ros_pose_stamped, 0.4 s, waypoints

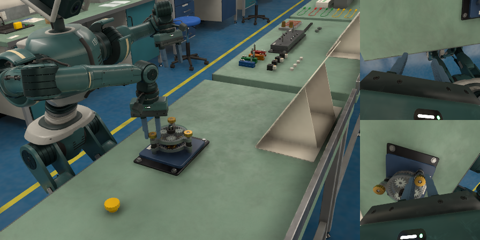R 429 -61 92, 1 0 -100, -88 -48 -1, 27. L 272 326 186, 19 -8 -98, -36 -93 0, 61. Base. Camera 1059 -863 669, -48 74 -46, 85 52 -6
right_pose: {position: {x: 0.4293, y: -0.0605, z: 0.0923}, orientation: {x: -0.859, y: 0.512, z: -0.005, w: 0.003}}
right_gripper: {position: 0.0268}
left_pose: {position: {x: 0.2718, y: 0.3263, z: 0.1863}, orientation: {x: 0.978, y: -0.181, z: 0.102, w: 0.021}}
left_gripper: {position: 0.0613}
base: {forward: 0.0000, left: 0.0000, turn_left: 0.000}

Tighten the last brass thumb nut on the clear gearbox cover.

right_pose: {position: {x: 0.4294, y: -0.0605, z: 0.0923}, orientation: {x: -0.857, y: 0.515, z: -0.005, w: 0.003}}
right_gripper: {position: 0.0418}
left_pose: {position: {x: 0.2719, y: 0.3265, z: 0.1862}, orientation: {x: 0.978, y: -0.181, z: 0.102, w: 0.021}}
base: {forward: 0.0001, left: 0.0000, turn_left: 0.000}
